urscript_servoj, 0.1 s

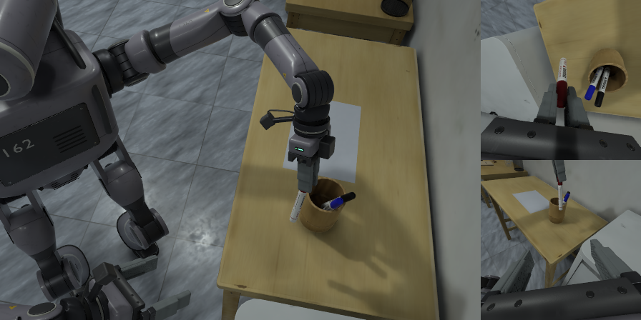R joints 85 14 -67 65 -61 59 -67, 549 70 266, 2 90 -44, 94 13 30, 94. L joints -38 124 43 79 -61 72 -145, 532 414 269, 38 -15 -91, -33 90 -28, 17. Torso joints 274. Camera 792 10 1014, -43 35 -83, 57 82 6
servoj([1.4857, 0.2481, -1.1690, 1.1268, -1.0569, 1.0374, -1.1687]) # right
rq_move(1) # right
servoj([-0.6616, 2.1646, 0.7591, 1.3779, -1.0577, 1.2494, -2.5302]) # left
rq_move(208) # left
set_torso([0.274])

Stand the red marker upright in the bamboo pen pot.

servoj([1.4856, 0.2471, -1.1692, 1.1255, -1.0571, 1.0376, -1.1691]) # right
servoj([-0.6613, 2.2047, 0.7094, 1.2241, -1.0808, 1.3586, -2.5979]) # left
rq_move(254) # left
